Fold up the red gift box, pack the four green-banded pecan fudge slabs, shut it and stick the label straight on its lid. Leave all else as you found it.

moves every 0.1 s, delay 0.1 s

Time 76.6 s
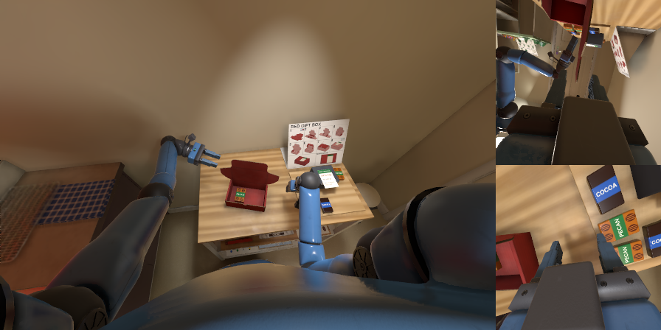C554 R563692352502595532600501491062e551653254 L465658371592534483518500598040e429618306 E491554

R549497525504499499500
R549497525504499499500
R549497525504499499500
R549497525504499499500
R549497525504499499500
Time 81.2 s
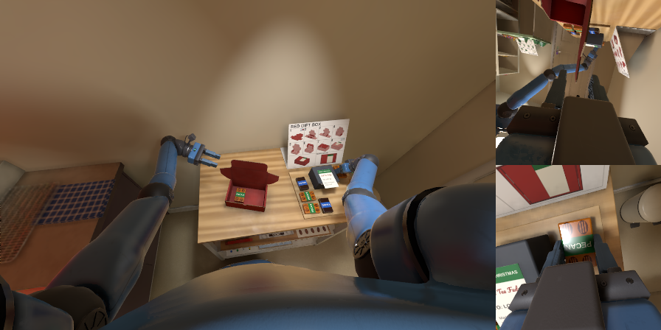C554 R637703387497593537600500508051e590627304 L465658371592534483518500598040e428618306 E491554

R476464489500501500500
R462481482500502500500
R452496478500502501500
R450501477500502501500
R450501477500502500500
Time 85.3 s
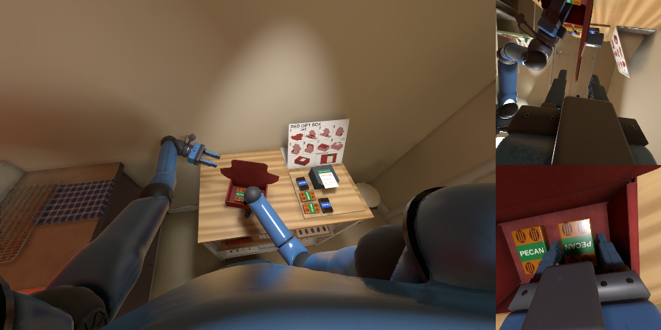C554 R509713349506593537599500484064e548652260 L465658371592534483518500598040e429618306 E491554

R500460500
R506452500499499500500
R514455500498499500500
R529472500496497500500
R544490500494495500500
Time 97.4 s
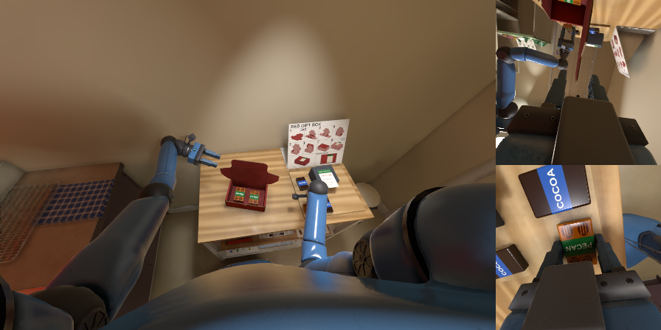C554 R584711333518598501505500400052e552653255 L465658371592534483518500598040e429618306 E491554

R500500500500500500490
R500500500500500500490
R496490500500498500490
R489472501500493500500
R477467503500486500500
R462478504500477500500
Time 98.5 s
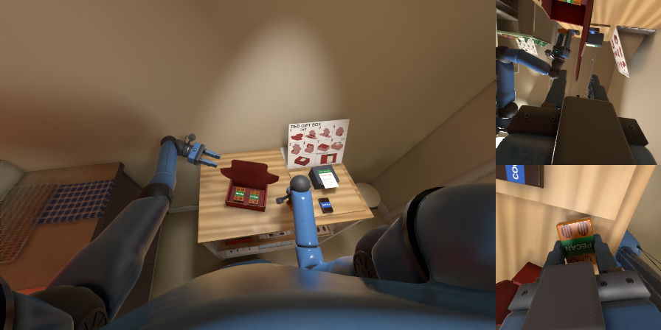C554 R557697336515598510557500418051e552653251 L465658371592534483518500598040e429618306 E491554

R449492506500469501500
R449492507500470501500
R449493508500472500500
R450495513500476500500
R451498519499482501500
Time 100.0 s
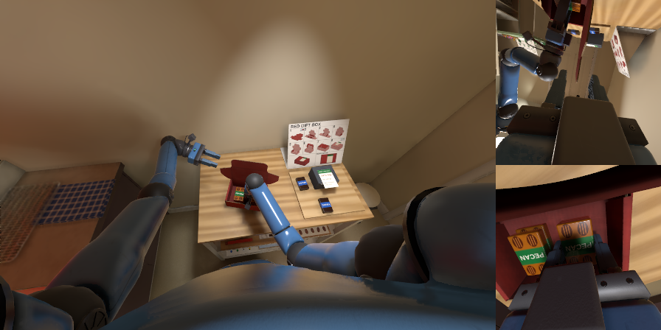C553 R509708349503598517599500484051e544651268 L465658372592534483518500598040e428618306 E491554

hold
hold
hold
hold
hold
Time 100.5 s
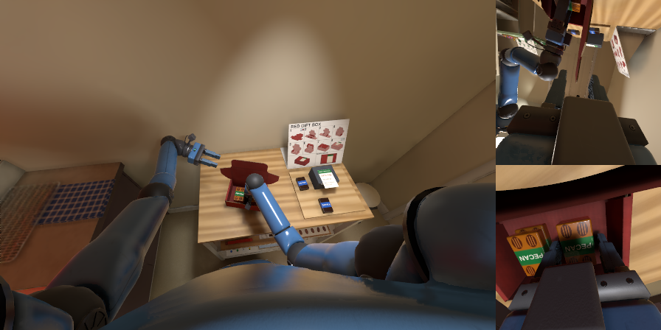C554 R509708349503598517599500484064e545651268 L465658371592534483518500598040e429618306 E491554

R500487500
R501465500500499500500
R510457498500492503500
R527465493501480508500
R540477489501472512500
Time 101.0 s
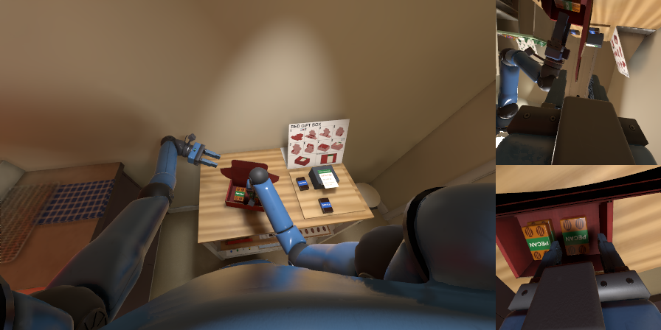C554 R515693347495598518600506498064e548652264 L465659371592534483518500598040e429618306 E491554

R546484488501468514500
R545485490503465513500
R539482496507464510500
R529476506511465507500
R518469518516466503500
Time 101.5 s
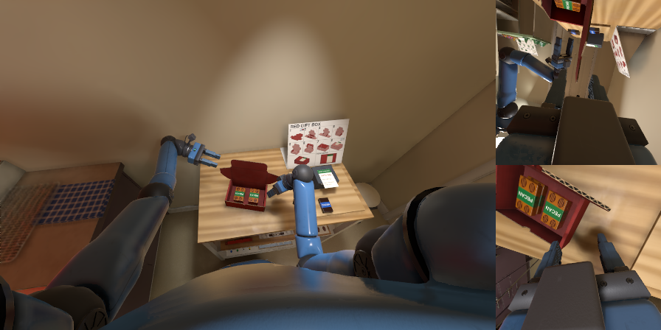C553 R534684344466593513581522554064e551653259 L465658372592534483518500598040e428618306 E491554

R510464526519467501500 L506500499
R508463527520468501500 L519500498499499500500
R503478522516475501500 L529500496498499500500
R494506514 L531499496498499500500
R488522507502498500500 L531500496
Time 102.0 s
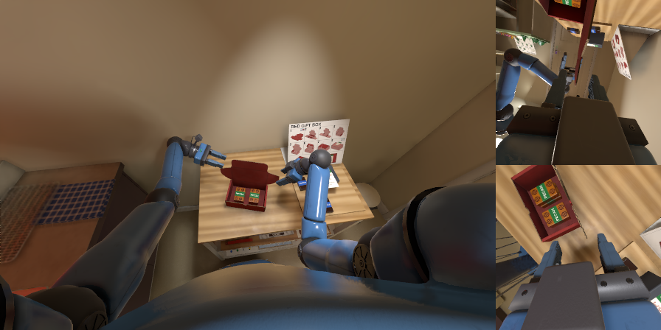C554 R539670356454587520540500592064e554651272 L474659370593534483517502599040e432622303 E491554

R488522503 L530500495
R492514502 L522499496
R496505501 L509500497
hold
R500500500500500500500 L500500500
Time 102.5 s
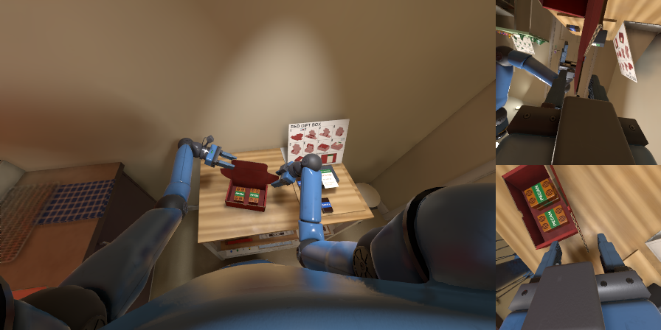C554 R534678358454587520540500592064e553651271 L485659369593534484516502599040e439627300 E491554

hold
R501499500500500500460 L500499500500500500460
R500499500500500500460
R500500500500500500460
R500500500500500500460
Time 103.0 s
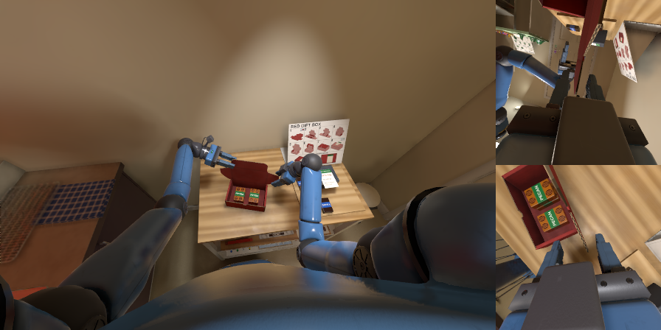C554 R534678358454587520539500592051e553651271 L485658369593534484516502599025e438627300 E491554

R500499500500500500460
R500499500500500500470
hold
hold
hold
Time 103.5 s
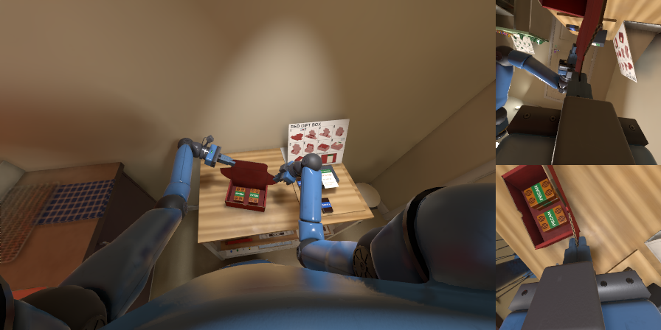C554 R534678358454587519539500592002e553651271 L485658369593534484516502599002e438627300 E491554

hold
L499501497509500499500
L498501493525501496500
L497503490536501494500
L497504489539501493500
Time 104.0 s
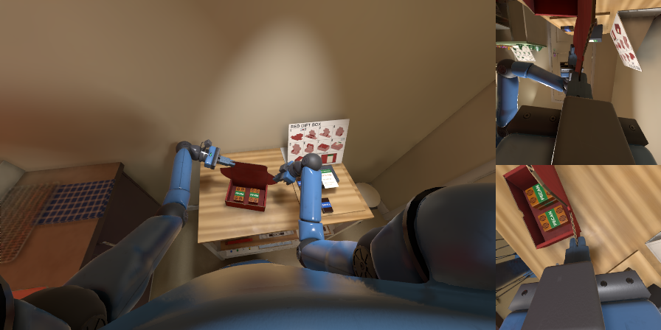C554 R534678358454586519539500592002e553651271 L484659367594533492516478596002e438632294 E491554

L497506489539501493500
L497507491540501493500
L498509492540501493500
R501500500 L498510494539501493500
L498510495539501493500
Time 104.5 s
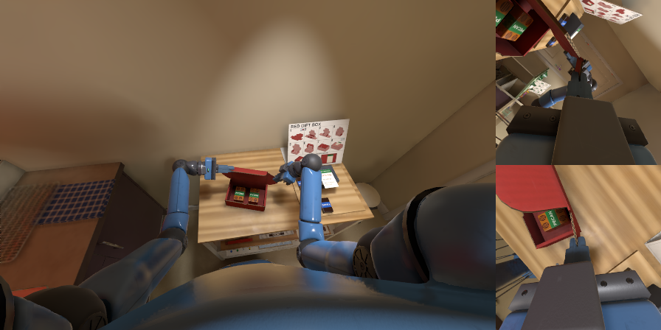C554 R534678358454586520539499592002e553651271 L483662362597519513509417554002e439643277 E491554

L499511496539501493500
L499511498539501493500
L499511499539501494500
L500510500536500494500
L500508501531500495500
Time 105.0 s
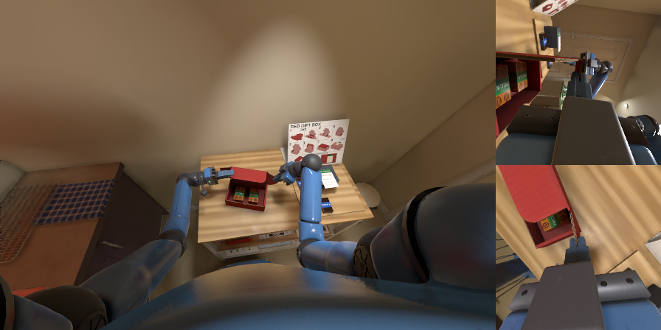C554 R534678358454586520539499592002e553651271 L483668361598494518497401484002e438643276 E491554

L500507502527500496500
L500505502520501497500
L500503500510501499500
hold
hold
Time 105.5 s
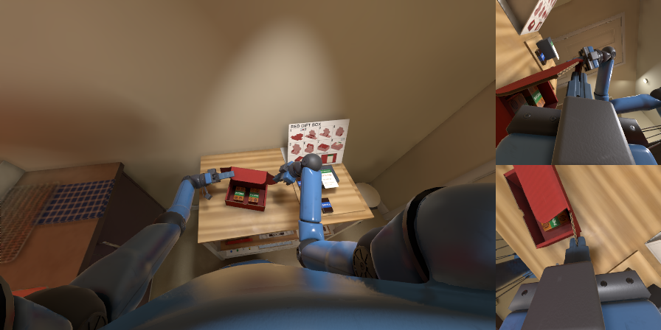C554 R534678358454586520539500592002e553651271 L483671362598483513491413451002e437636288 E491554

L499497498489500502540
L499494497477500504540
L499493496472500505540
L496492497473500505540
L483494502479500504539
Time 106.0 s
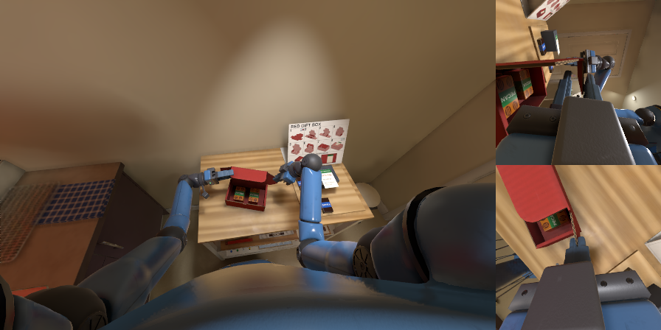C553 R534678358454586520539500592002e553651271 L482668361598495518498401486039e438643277 E491554

L468496506486500502500
L457498508493500501500
L454498508500502502500
L467497506513507511500
L483495504525512521500
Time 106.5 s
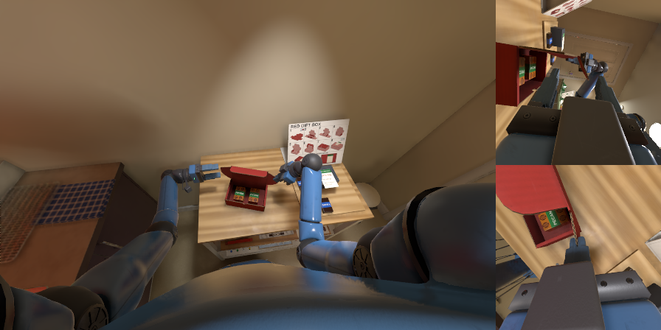C554 R535678358454586519539500592002e553651271 L464666364599502516503400495064e431639282 E491554

L491496503530515525500
L494497503531517525500
L496498503530518525500
L497499503529519524500
L498500503528520523500
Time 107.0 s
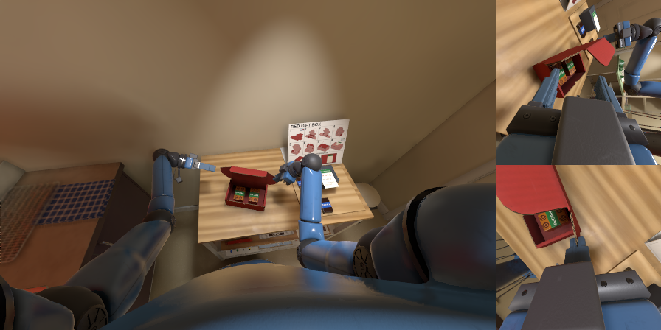C554 R534678358454586520539500592002e553651271 L459665366588547498534434433064e430634290 E491554

L500501503527520523500
L503502503526520522500
L505503503525521522500
L507504503523521522500
L510506503520519521500
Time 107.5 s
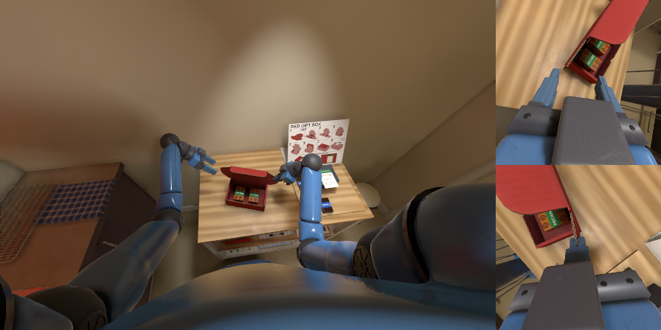C554 R534678358454586520539500592002e553651271 L461666368559581501518488402064e437635290 E491554

L513516502512512513500
L516525501504504504500
L514525501
L510517501
L505508500
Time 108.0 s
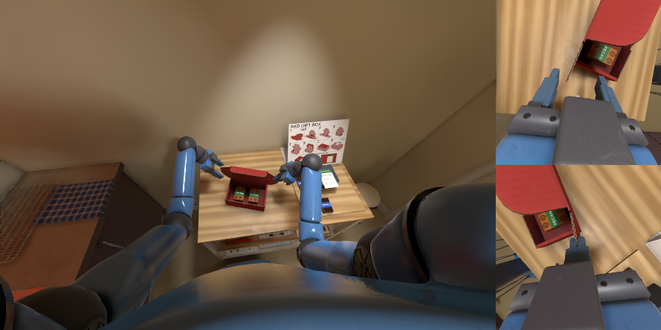C554 R534678358454586520539500592002e553651271 L467676369550587504508500400064e442637288 E491554

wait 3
L500500500500500500460
L500500500500500500460
L500500500500500500460
hold
hold
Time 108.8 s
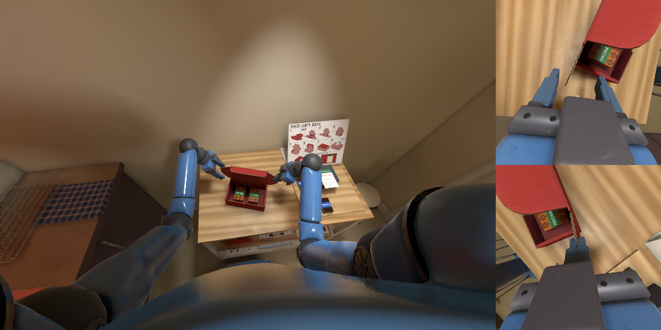C554 R534678358454586520539500592002e553651271 L468678369550587504508500400058e443637287 E491554

L500499500501500500460
L500499500500500500463
hold
hold
L500500499
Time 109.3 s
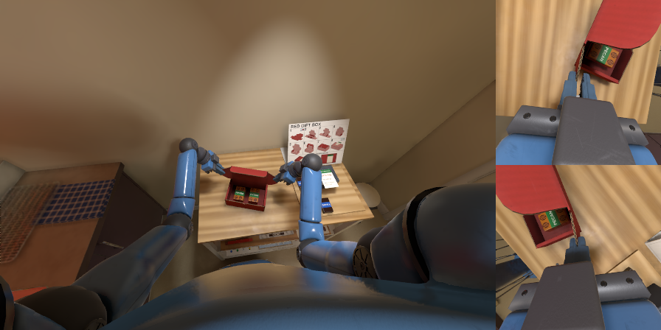C554 R534678358454586520539500592002e553651271 L468677369550587504508500400004e443637287 E491554

R499500499500504500500 L501500498501497500500
R494502492504521499500 L503502492504482499500
R490503484508539499500 L505503485508466497500
R487504479510543501500 L507504480508460495500
R486505480509539502500 L508505480508461494500
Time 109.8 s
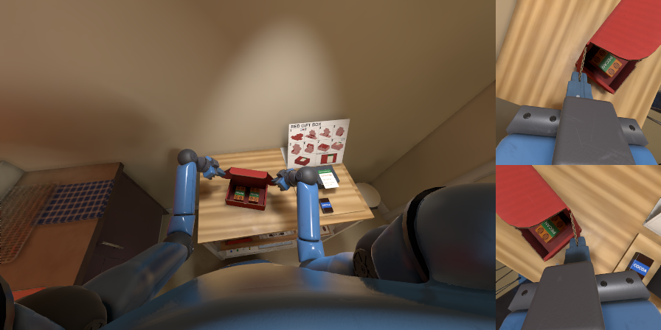C554 R532678354466584543572493569002e551653255 L469678364546584528541507409002e444644274 E491554

R486505486508535503500 L509505484507464494500
R487505491507531504500 L510505488505468493500
R488505494507529504500 L510505490505471493500
R487505495507529505500 L509505491505471492500
R487505496508529507500 L510505491505471491500
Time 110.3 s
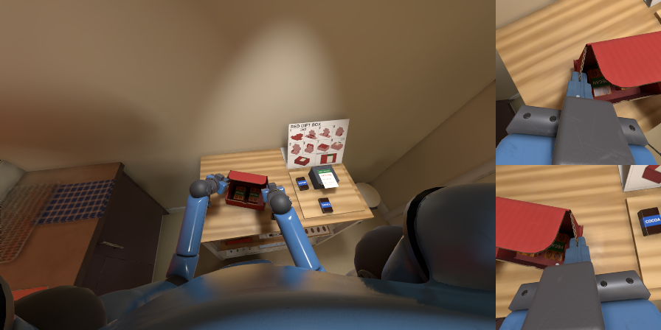C554 R525680347498573568599493510002e559650236 L473680357526574562589507454002e446652245 E491554

R487505497508529507500 L510505492505471490500
R490508495511520504500 L506508491510480491500
R495513491517508500500 L500512490517492494500
R498514489519501497500 L498514489520499496500
R499514489517500497500 L497513490518500497500
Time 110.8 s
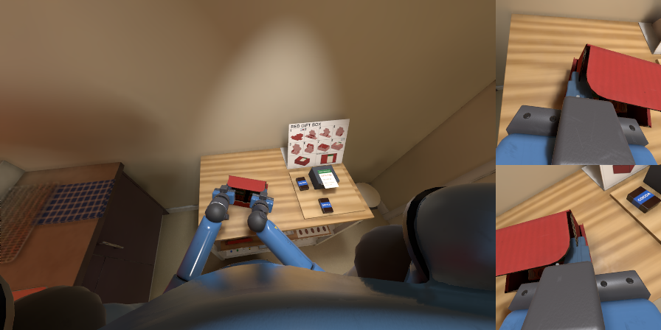C554 R520685344519553583597503475002e566650240 L477685352512554584599497488002e443652230 E491554

R499512493514500497500 L498511493515500497500
R500510496511500498500 L498509496512499498500
R500509497509500499500 L499507497510499498500
R500507497506501499500 L500505498507500498500
L501502499503501499500
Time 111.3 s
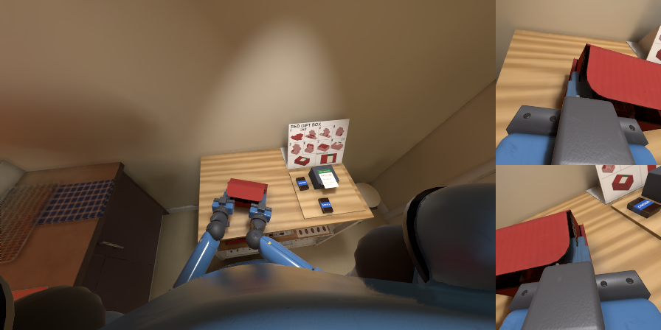C554 R520690341521530593597504477002e570650241 L476690349514531594599495487002e439651222 E491554

R501502499500500500500 L501500499
hold
L501500499500500500518
hold
L501500499499500500500
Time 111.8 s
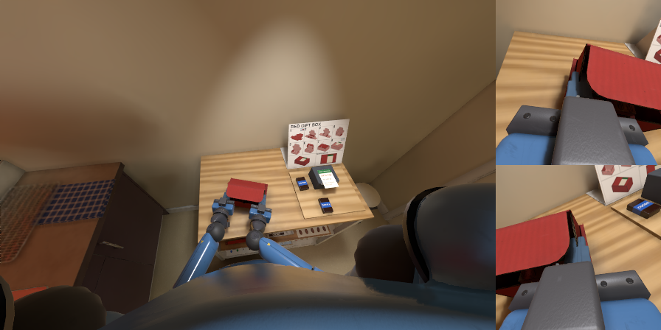C554 R520690341521528594597505477002e570650242 L476690349514529595599495487002e439651222 E491554

hold
hold
hold
L500500500
hold
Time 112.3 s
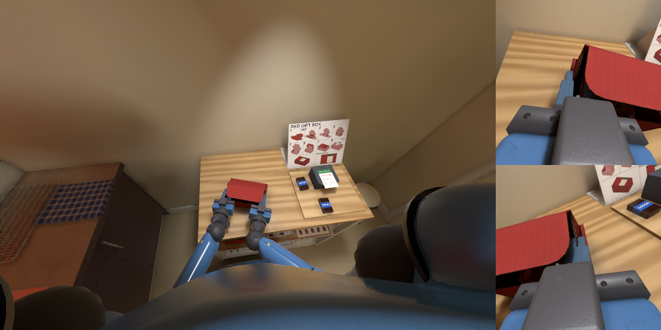C554 R520690341521528594597504477002e570650242 L476690349514530594599495487020e439651222 E491554

hold
L498497490
L496493476
L495494476499501501500
L495496490497504502500
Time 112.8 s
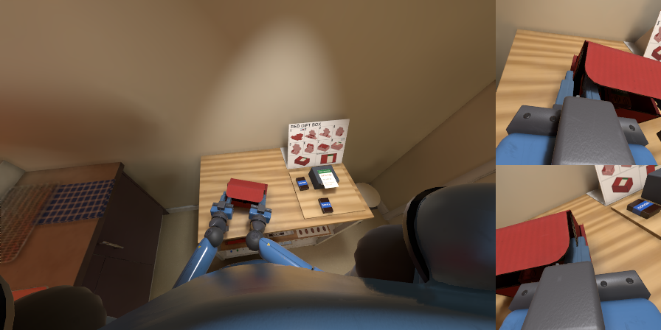C554 R520690341521528594597504477002e570650242 L475688342514530594599495487020e437650217 E491554

L494497501496505502500
L495498504496505502500
L496498503497505502500
L495497502497505502500
L495497502496506502500
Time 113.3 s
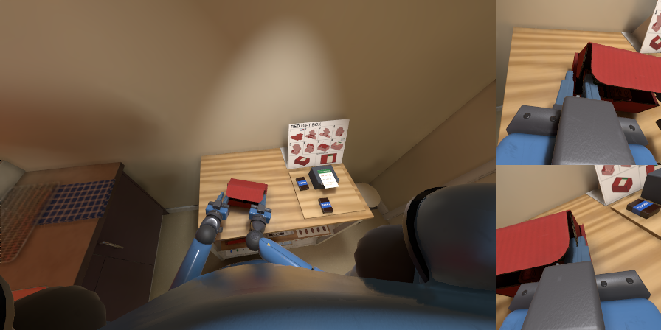C554 R520690341521528594597504477002e570650242 L472687342521537591598498478020e438649214 E491554

L496498502496506502500
L496498502496506502500
L496498502496506502500
L496497502497506502500
L495496506495510504500
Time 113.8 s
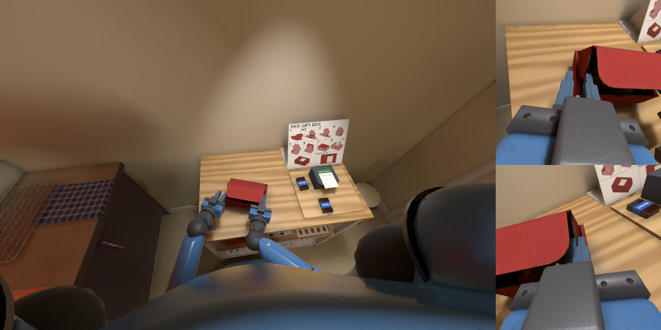C554 R520690341521528594597504477002e570650242 L469686343530544585595499467020e442650215 E491554

L495492513490518507500
L496488518487525509500
L498485522486531511500
L500485524486534513500
L507487523487534514500
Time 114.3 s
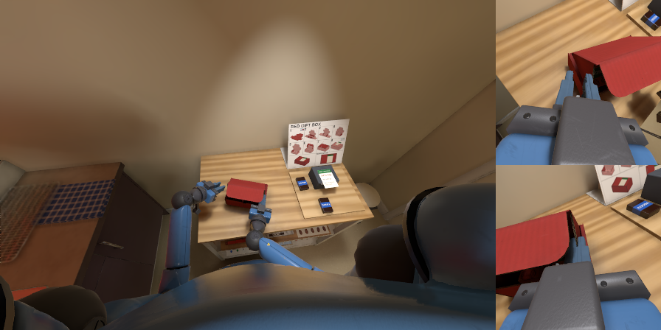C554 R520690341521528594597504477002e570650242 L468679353554568551567502426020e444652245 E491554

L515490521489534515500
L525494519491535516500
L533498517493533517500
L541504512496526514500
L547510508498518510500
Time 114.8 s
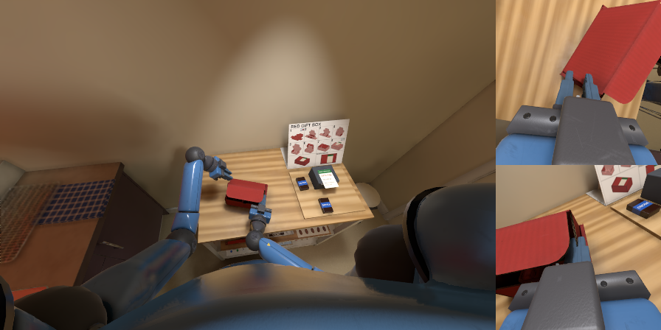C554 R520690341521528594597504477002e570650242 L480677362550586509516501401020e446643277 E491554

L550514505499511507500
L548515503500506504500
L529513497500502502500
L508510494
L498506495
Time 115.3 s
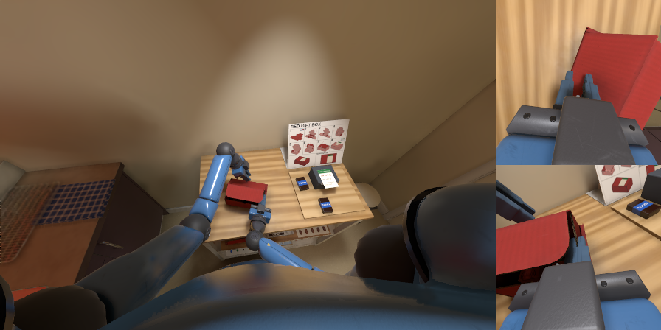C554 R519690341521528594597504477002e569650242 L501684363541591499500500400020e457637287 E491554

hold
hold
hold
R501501500499500501518
hold
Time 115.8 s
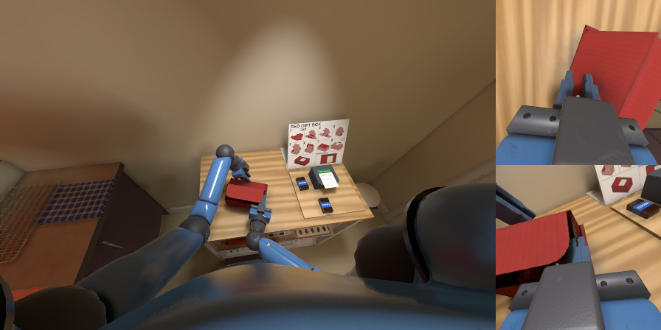C554 R520690341521528594597504477002e570650242 L501685363542591500500500400020e457638285 E491554

R501500500 L500501499
R500499501
hold
hold
R499498497
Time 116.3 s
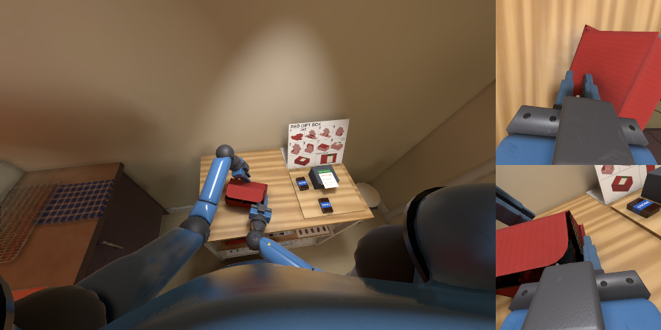C554 R520690341521529593597505477020e570650242 L501685362542591500500500400020e457638285 E491554

R497495485
R495492471498500500500
R502486464489497500500
R509479464480495500500
R502471473474496502500 L500501499
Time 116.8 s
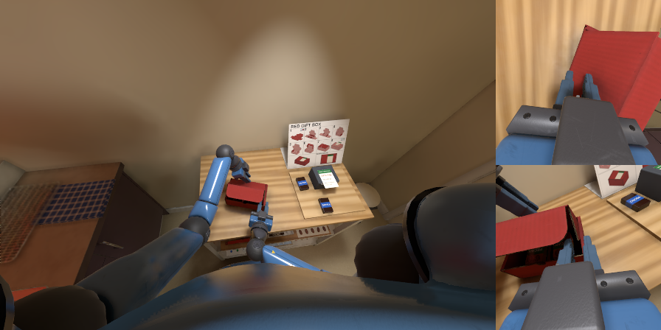C554 R520685328518540590598502479020e578648242 L501685362542591500500500400020e457638285 E491554

R487466484472497503500 L500502498
R470472496476498503500 L500503497
R458482504482499503500 L499504497
R452491509486500503500 L499504498
R454496509489500502500 L499503498
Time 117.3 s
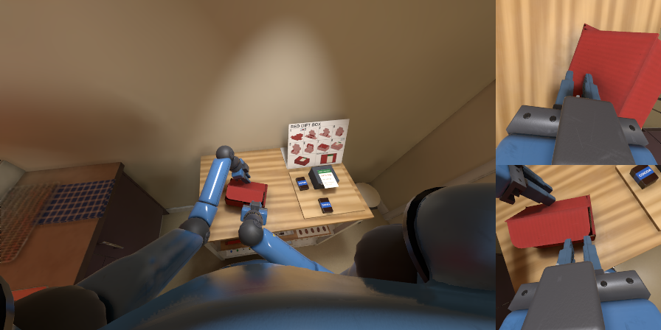C554 R507672324511574567599500483020e570650245 L501686362542591500500500400020e457638284 E491554

R472498506
R491499502498500500500
hold
hold
R496513501495501501500 L500501500500501500500
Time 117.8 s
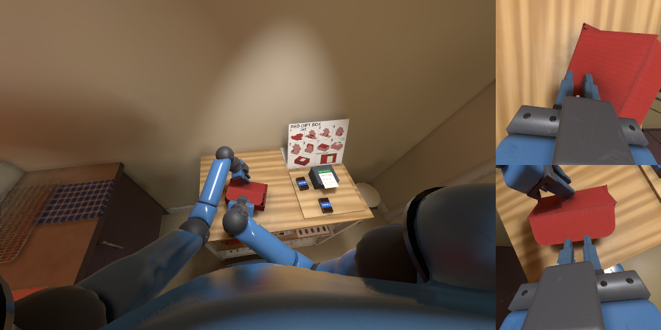C554 R497672326511579560599500483020e555653253 L500686361542591500501500400020e457639284 E491554

R493524503490502502500 L500501500500502500500
R496523507492502502500 L500502500500502500500
R500518509 L499502499
R502517508
R502518506
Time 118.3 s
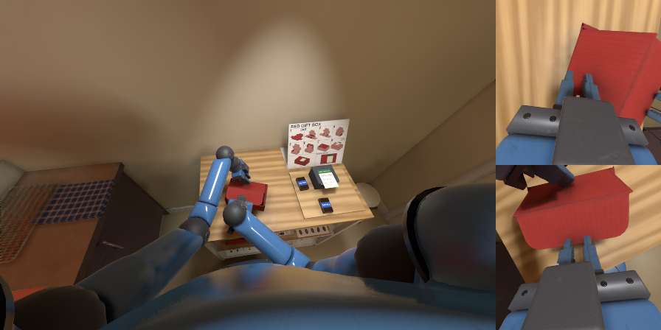C554 R495682329510585552598500481020e553653254 L501686361542591499498500400020e457638284 E491554

R502516506
R501513507
R501511508
R502510509
R502509509 L500501500
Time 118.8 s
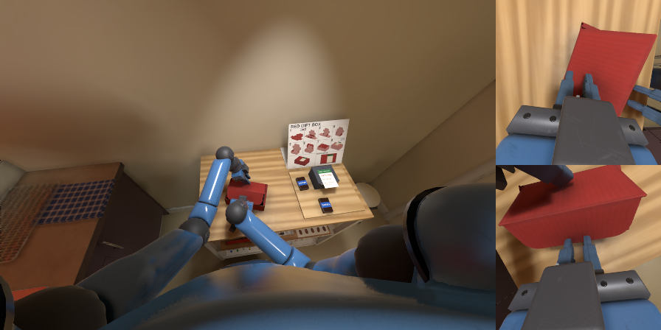C554 R496690333510585552598500481020e553653254 L501687361542591499498500400020e457639284 E491554

R501508508 L499502499
R501508506 L499503499
R501508505 L499504498
R500507502 L499506497
R499506500 L499506497
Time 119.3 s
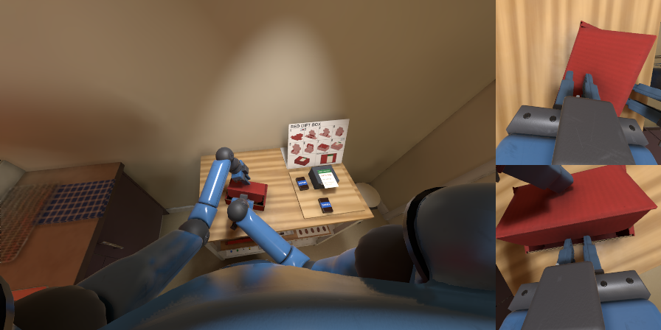C553 R497694336510585552598500481020e552653255 L500688360542591499498500400020e456639284 E491554

R499504498 L499507497
R499502498 L499507497
R499501497 L499507497
R500500495 L499507498
R501498488503500499500 L499507499
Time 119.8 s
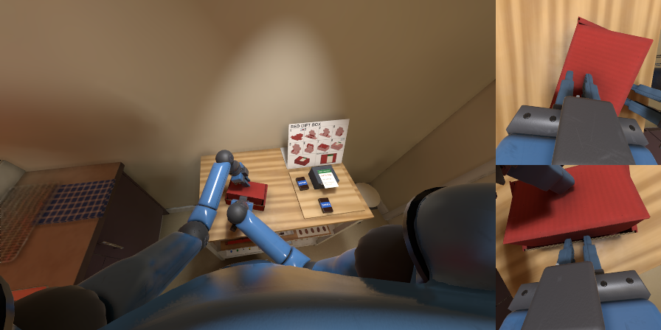C553 R496696334510585552598500481020e553653254 L500690359542591499498500400020e456640282 E491554

R503496480506500499500 L500505499
R506492471510500498500
R508489468513500497500
R505492479509500498500
hold
